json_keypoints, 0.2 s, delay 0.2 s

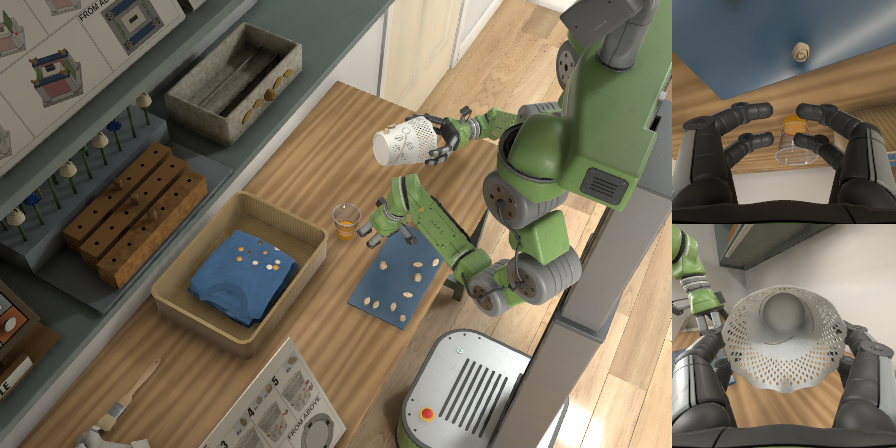R 437 -246 162, 57 81 14, 81 -58 5, 112, tips 18 -65 147, 18 64 147, -18 64 147, -18 -62 147. L 413 36 81, 29 -14 -95, 38 93 -2, 22, tips 19 19 131, 18 -19 131, -18 -19 130, -18 19 130. Base. Camera -22 1138 1606, 28 -55 -78, -87 -49 3
{"right": {"points": [368.3, -342.8, 145.1, 383.1, -207.2, 158.3, 490.4, -283.9, 164.9], "thumb": [18.3, -64.5, 147.0], "index": [18.4, 63.5, 147.0], "middle": [-18.4, 63.6, 146.9], "ring": [-18.4, -62.3, 147.1]}, "left": {"points": [378.6, 52.8, 194.3, 421.2, 55.9, 80.2, 405.4, 17.0, 80.9], "thumb": [18.5, 19.1, 130.7], "index": [18.4, -18.9, 130.6], "middle": [-18.4, -18.6, 130.4], "ring": [-18.4, 18.9, 130.4]}, "base": [0.0, 0.0, 0.000]}

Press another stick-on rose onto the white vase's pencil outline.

{"right": {"points": [368.5, -342.8, 145.1, 389.4, -211.7, 158.9, 484.4, -279.7, 165.1], "thumb": [17.4, -35.5, 150.0], "index": [20.4, 23.5, 148.0], "middle": [-16.4, 22.6, 147.9], "ring": [-16.4, -24.8, 148.1]}, "left": {"points": [354.0, 79.3, 151.9, 399.7, 84.9, 39.2, 385.3, 45.9, 39.1], "thumb": [18.5, 19.9, 130.6], "index": [18.4, -18.4, 130.9], "middle": [-18.4, -17.9, 130.4], "ring": [-18.4, 19.0, 130.3]}, "base": [-0.1, 0.0, 0.000]}
